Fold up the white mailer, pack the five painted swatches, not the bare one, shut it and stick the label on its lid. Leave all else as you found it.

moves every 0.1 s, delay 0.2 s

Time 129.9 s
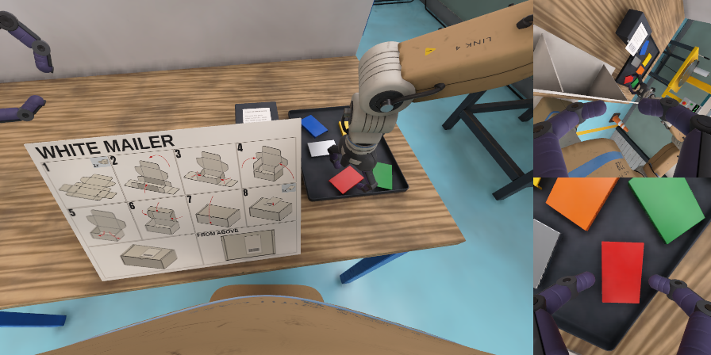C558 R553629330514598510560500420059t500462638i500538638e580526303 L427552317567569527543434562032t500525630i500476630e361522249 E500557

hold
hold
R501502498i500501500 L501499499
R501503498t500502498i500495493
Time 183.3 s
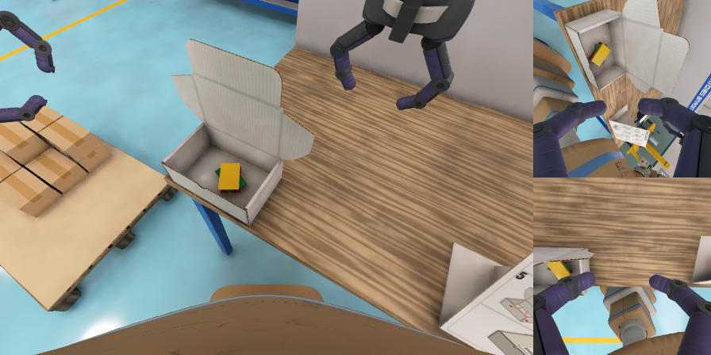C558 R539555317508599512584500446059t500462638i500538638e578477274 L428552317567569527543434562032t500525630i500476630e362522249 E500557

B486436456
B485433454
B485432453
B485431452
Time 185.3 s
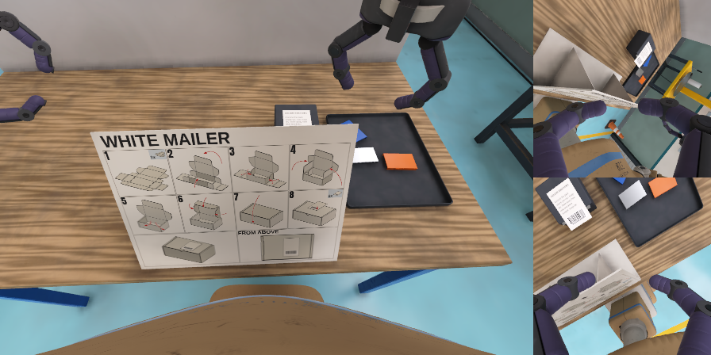C557 R538555318507599512584500446059t500462638i500538638e576477274 L427552318567569527543434562032t500525630i500476630e360522249 E500557

hold
hold
hold
hold
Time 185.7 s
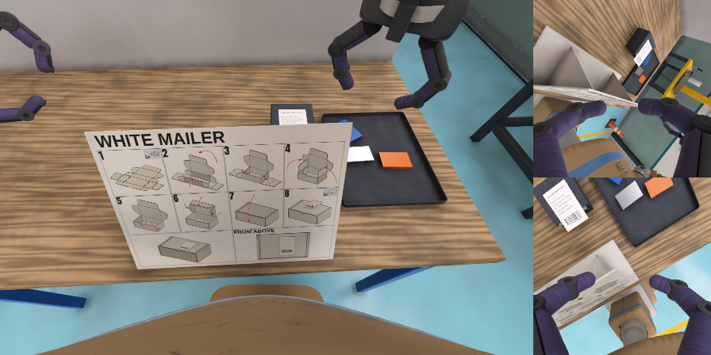C557 R538555318508599512584500446059t500462638i500538638e577477274 L427552318567569527543434562032t500525630i500476630e362523249 E500557

R519502508500508500500
R536505518500515500500
R544506523500518500500
R544508523501519500500
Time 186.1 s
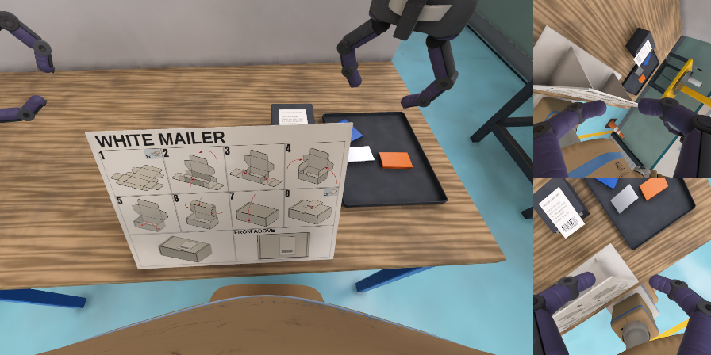C557 R548556323509599510576500434059t500462638i500538638e580478276 L428552318567569527543434562032t500525630i500476630e361522250 E500557

R537518519501518500500
R532529516501517500500
R528537514501517499500
R526542513501517499500
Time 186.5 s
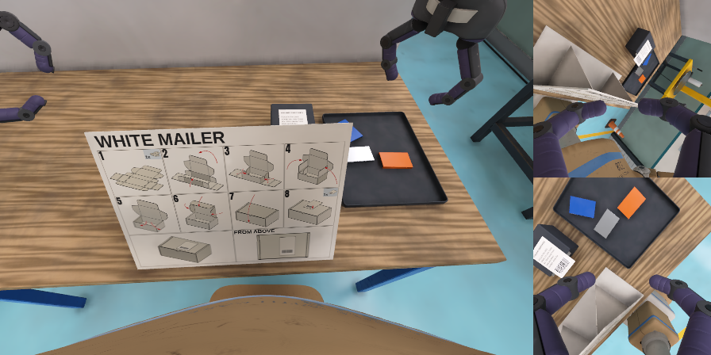C557 R563566331511599507555500417059t500462638i500538638e587484281 L427552318567569527543434562032t500525630i500476630e361523249 E500557

R525543513501517500500
R526544512501517500500
R526543512501517500500
R526543513501517500500
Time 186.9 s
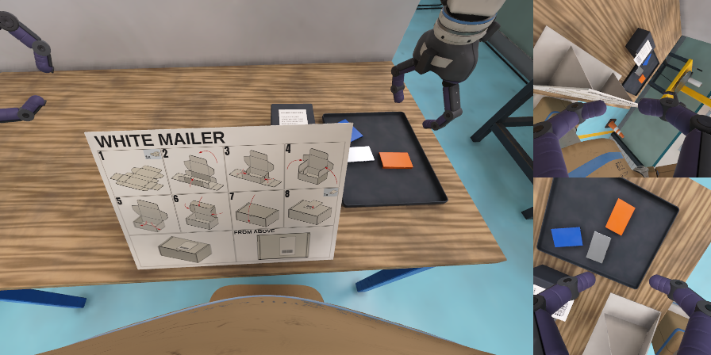C558 R573583336513599504535500406059t500462638i500538638e592496289 L427552317567569527543434562032t500525630i500476630e361523249 E500557

R526544513501517500500
R525543513501516500500e506541516
R524544512501516500500e505542514
R521545510501514500500e501542512
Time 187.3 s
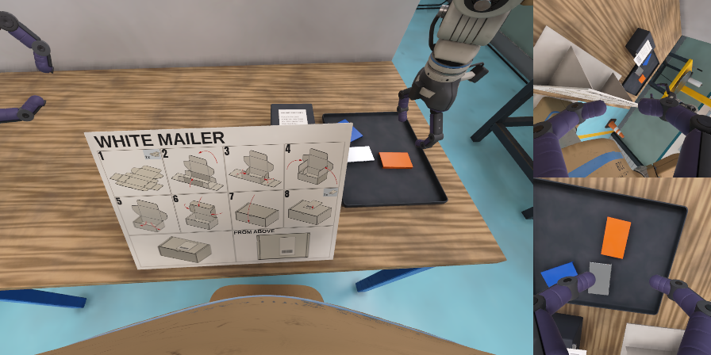C558 R585605343514599500507499400059t500462638i500538638e595511296 L427552317567569527543434562032t500525630i500476630e361523249 E500557

R512547506501508500500e499542510
R504546501e496539507
R500530499e496524504
R499510499e499511502
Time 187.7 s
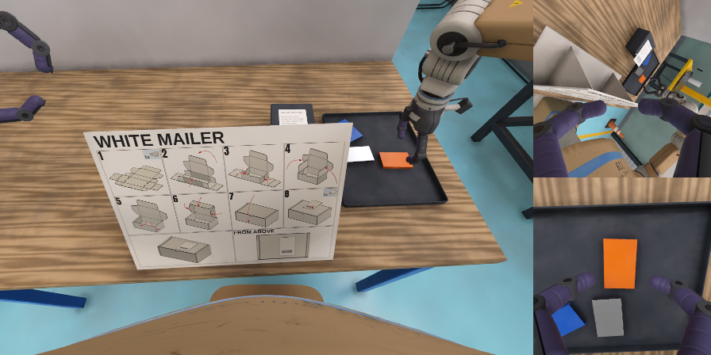C558 R590623345514599498496499400059t500462638i500538638e595529300 L427552317567569527543434562032t500525630i500476630e361523249 E500557

Re499502501
hold
hold
R501503500501499500500
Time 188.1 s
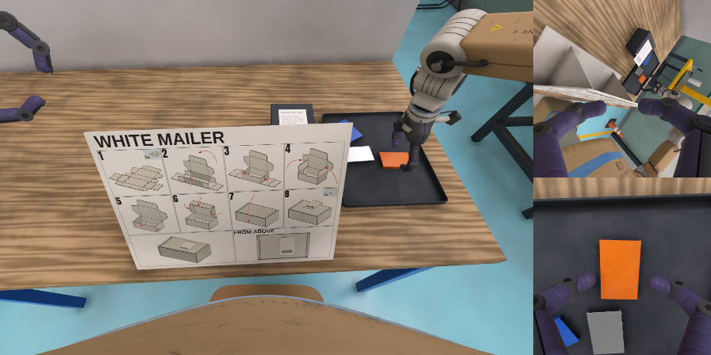C558 R589626345514599499497500400059t500462638i500538638e595530300 L427552317567569527543434562032t500525630i500476630e361523249 E500557

R502508500501498500500
R502513499e498515502
R501515499e497518502
R501510499500500500500
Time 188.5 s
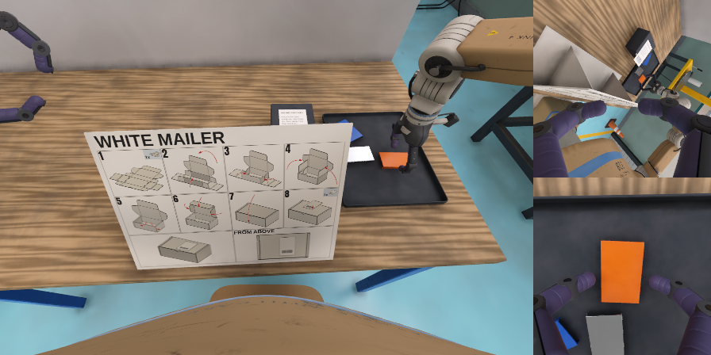C558 R590631346514599500498500400059t500462638i500538638e595533301 L427552317567569527543434562032t500525630i500476630e361523249 E500557

hold
Rt500499500
hold
R501502498t500501498i500493493
R501505498t500511493i500487493
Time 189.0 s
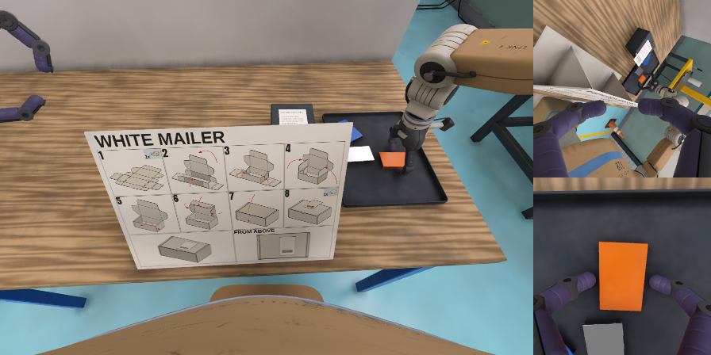C557 R590632346514599500498500400059t500462637i500538637e595536301 L427552318567569527543434562032t500525630i500476630e361523249 E500557

R501508498i500488494
Rt500509496i500502500
R501503497t500497505i500499500
Rt500498505i500496499
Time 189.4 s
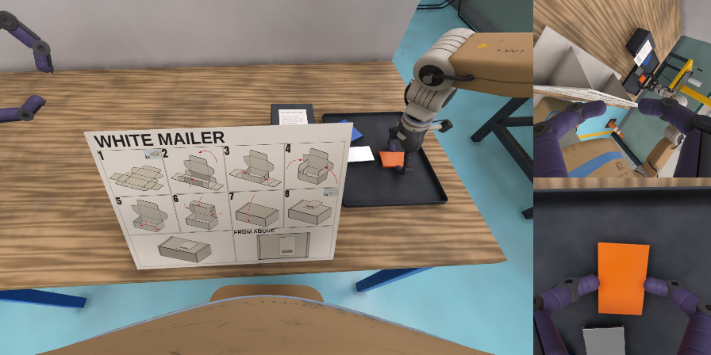C558 R590633346514599501498501400046t500468631i500531631e595537301 L427552317567569527543434562032t500525630i500476630e361522249 E500557

Rt500499504i500492498
Ri500491496
Rt500504498i500491497
Rt500505497
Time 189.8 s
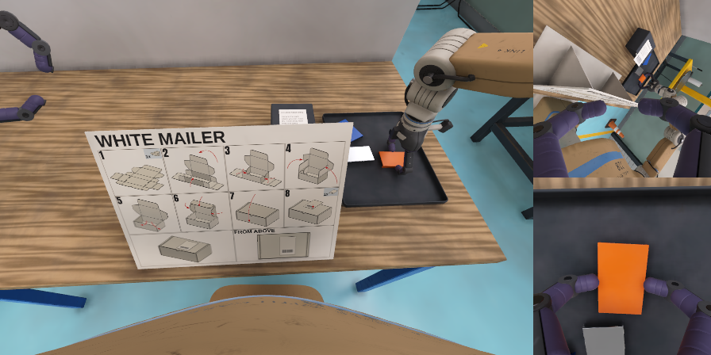C557 R590633347514599501498502400045t500467633i500529630e595537301 L427552318567569527543434562032t500525630i500476630e361522250 E500557

Ri500493498
hold
hold
R501498497
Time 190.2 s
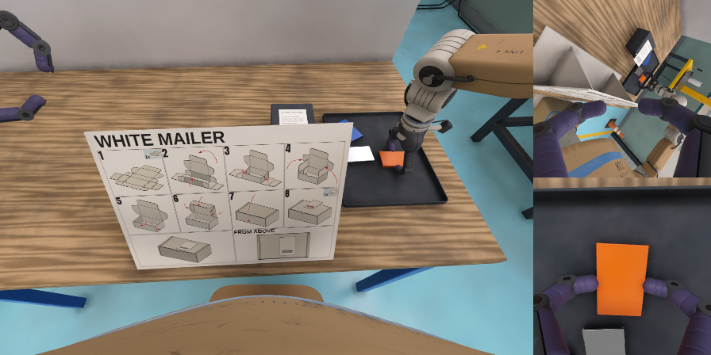C558 R590634346514599501498501400045t500467631i500529630e595537301 L427552317567569527543434562032t500525630i500476630e361522249 E500557

R501494497
R501490498
R501484498
R501468498
R499452498500499500500
